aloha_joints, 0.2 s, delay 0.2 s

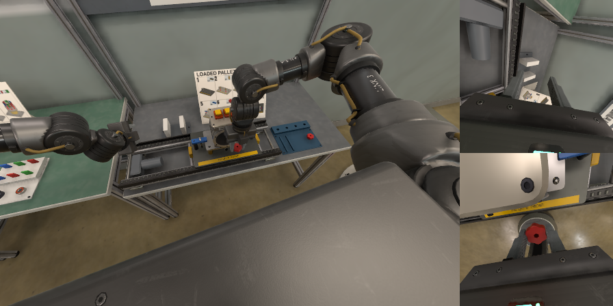R joints 93 29 -107 116 -71 -4 -2, 454 -177 205, -1 8 -100, -6 -100 -8, 39. L joints 97 35 -122 113 -37 -50 56, 630 210 252, 76 -8 -64, 64 -7 76, 50. Torso joints 839. Base. Camera 116 -24 741, 51 -18 -84, -34 -94 0
[1.691, 0.604, -2.121, 1.967, -0.648, -0.877, 0.985, 0.45, 1.623, 0.514, -1.866, 2.016, -1.232, -0.063, -0.035, 0.35, 0.839, 0.000, 0.000, 0.000]

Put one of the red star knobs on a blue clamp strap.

[1.692, 0.603, -2.121, 1.967, -0.651, -0.877, 0.987, 0.45, 1.649, 0.212, -1.877, 1.851, -1.225, 0.003, 0.033, 0.26, 0.838, 0.000, 0.000, 0.000]
